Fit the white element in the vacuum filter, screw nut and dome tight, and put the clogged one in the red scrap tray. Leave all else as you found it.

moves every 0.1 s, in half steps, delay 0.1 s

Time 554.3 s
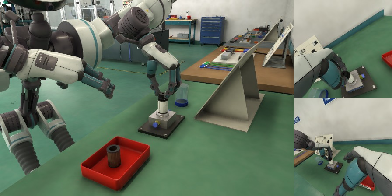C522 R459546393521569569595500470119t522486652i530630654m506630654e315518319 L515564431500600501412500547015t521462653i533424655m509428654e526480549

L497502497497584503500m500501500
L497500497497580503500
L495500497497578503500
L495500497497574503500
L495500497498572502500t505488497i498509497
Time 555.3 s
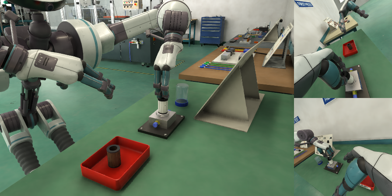C522 R459546393521569569595500470119t522486652i530630654m506630654e315518319 L516564430501600499528500596015t521462653i533424654m509428654e527504567

L498500498500588502500
L498500498500580502500t502494499i499505499m500501500
L498500498502562502500t499500500i500501500m499500500
L498498500502536502500t499500500i500499500m500499500
Lt500501500
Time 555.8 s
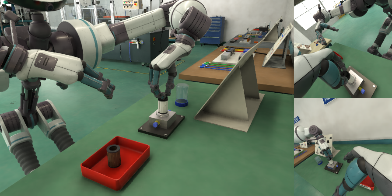C522 R459546393521569569595500470119t522486652i530630654m506630654e315518319 L516564429500600499582500557016t521462653i533423655m509427654e534503553

L498500502500486500500i500499500m501498500
L500502502502458500500t500501500i500499500m500498500
L498500502502434500500t500504500i500495500m500494500
L498500502500422500500t501508499i500493499m500488500
L498500502498418500500t501506500i500494500m500487501
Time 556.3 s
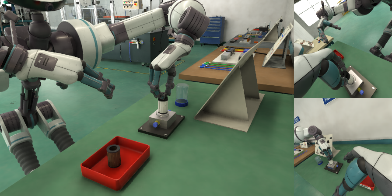C522 R459546393521569569595500470119t522486652i530630654m506630654e315518319 L515564430500600501570500572022t520465653i533421655m509424654e532503557

L500498500498420500500t501502500m500494500
L500498500498424500500m500500501e476504542
L498498500500426498500m500502500
L498500500500428498500t500499500
L498498500498428498500
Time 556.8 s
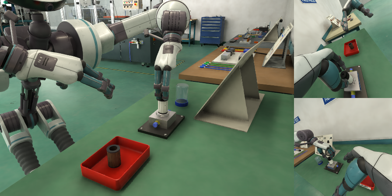C522 R459546393521569569595500470119t522486652i530630654m506630654e315518319 L515565430499600501509499600035t521470653i533415655m509414655e526503569

L498500500498428498500e492474493
L500498500500426498500
L500500498500424498500e508462461
L500500498502422498500e523476444
L498502500502416498500e535486425
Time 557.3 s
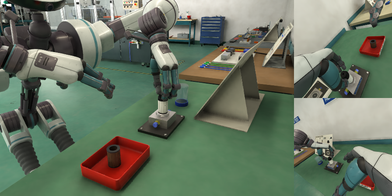C522 R459546393521569569595500470119t522486652i530630654m506630654e315518319 L515564430499600500447500585034t521469653i533415655m509415654e525495566

L500500500502410498500e530460401
L498500498502402498500
L497498497502398498500
L495498497503394497500e499412355
L498498498504390499500
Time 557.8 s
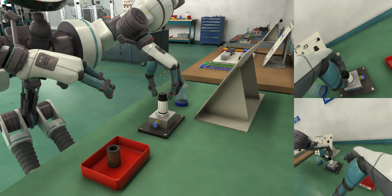C522 R459546393521569569595500470119t522486652i530630654m506630654e315518319 L515565431499600499402499521034t521469653i533415655m509415654e530482541

L500500500504388499500t500498500i500503500m500502500
L500498500504388499500t500495500i500506500m500506500e487458382
L498498500504400499500t500492500m500509500
L498500500504432499500t500496500i500506500m500505500
L500500500504464499500t500497500i500505500m500504500
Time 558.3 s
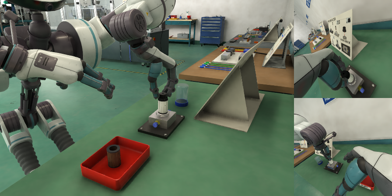C522 R458546393521569569595500470119t522486652i530630654m506630654e315518319 L514564431499600498426498433024t522465653i533420655m509420654e528470512

Lt500499500i500501500m500501500
Lt501493498i500503498m500503498
Lt501491497
Lt501493498m500501499
L502500500500506500500t501490498i499505499m500503500e505506505
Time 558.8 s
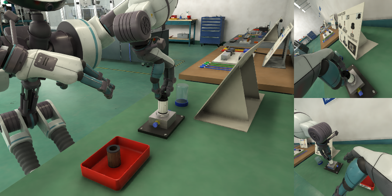C522 R458546393521569569595500470119t522486652i530630654m506630654e315518319 L514564431500600500437500422018t521462653i534422654m509425653e527469508

L502498500500520500500t502489498i499506499m500504500e505508513
L502500500498544500500t502488497i499507499m500505499
L502500500498576500500t502486496i499508498m500505498
L503500497498602498500e511528590
L503500497496612499500
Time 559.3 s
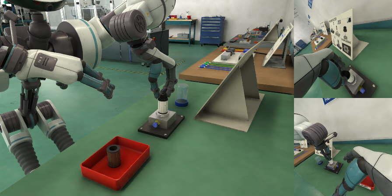C522 R458546393521569569595500470119t522486652i530630654m506630654e315518319 L514564431499600500417500444017t521461653i534423655m509425654e528470514

L502500498496612501500m500506497
L501500496496608501500e510582641
L501500496496604501500
L501500496496598501500
L499500496497594503500t505488497m500507497e484582616
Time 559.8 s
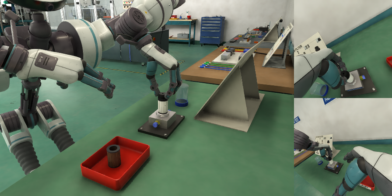C522 R459546393521569569595500470119t522486652i530630654m506630654e315518319 L515564431500600501407500536016t519461652i534423655m509424654e531486546

L497498497497588503500
L497498495497582503500
L497498495497578503500
L495498497497576503500
L495498497497574505500t506487497
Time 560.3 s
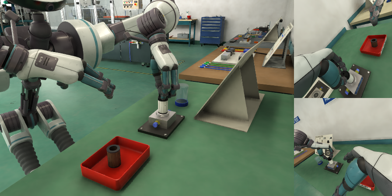C522 R459546393521569569595500470119t522486652i530630654m506630654e315518319 L516565430501600501459500591017t519461653i534424654m509425654e527503567

L495498497499574504500e505526505
L493498497499574504500
L493498497500574502500
L493498497500574502500
L494498499501580504500
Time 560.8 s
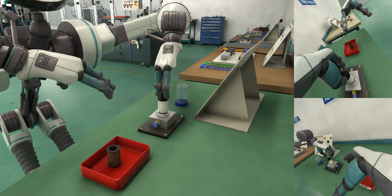C522 R459546393521569569595500470119t522486652i530630654m506630654e315518319 L516565430502600499523501597017t521462653i534424655m509425654e528509568

L494498499501586504500e531496436
L496498499503586503500t503491498i499505499m500501500
L496498499503568503500t501498499i500502499m500499500
L494498499502546502500t499501500i500501500
L496498501502522502500t499501500i500500499m500498500
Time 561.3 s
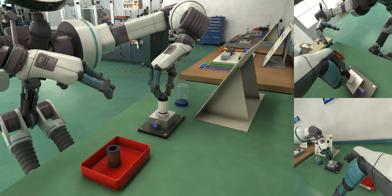C522 R459546393521569569595501470119t522486652i530630654m506630654e315518319 L516565429500600499580501560016t522462653i534423655m509428652e535507554

L497498503502500502500t500501500i500499500m500498501
L498500502502468502500i500498500m500498501
L498500502502442500500t501503499i500496500m500496500
L498500502500424500500t501507500i500493500m500490500
L498498502500416500500m500491501
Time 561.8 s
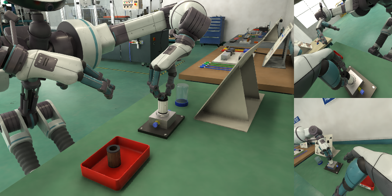C522 R459546393521569569595500470119t522486652i530630654m506630654e315518319 L515565430500600500573500568022t521465653i534421654m509425653e534507556

L498498502500416500500t500502500e472510559
L498498500498420500500m500498501
L498500500498424498500t500499500
L498500500498426498500
L498500500500426498500m500499500e492488508
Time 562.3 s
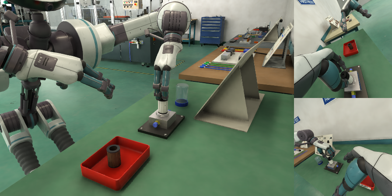C522 R459546393521569569595500470119t522486652i530630654m506630654e315518319 L515564430500600500512500599034t522469653i534415655m509416654e528508569

L498500500500424500500
L500500500500422500500
L500500500500422498500e506454464
L498500500502420498500e514452444
L498500498502416498500
